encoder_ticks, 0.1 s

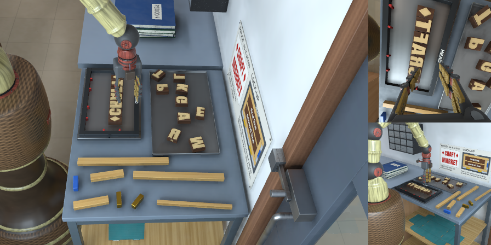R joints 1 8 34 103 -1 35 74, 515 -7 89, 0 -1 -100, 96 28 0, 57. Torso joints 253. Base. Camera 573 -1047 1197, 10 63 -77, 99 -5 9
2056,2137,2435,3223,2040,2442,2885,57,253,0,0,2048

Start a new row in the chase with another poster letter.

1990,2187,2418,3162,2044,2470,2810,57,252,0,0,2048
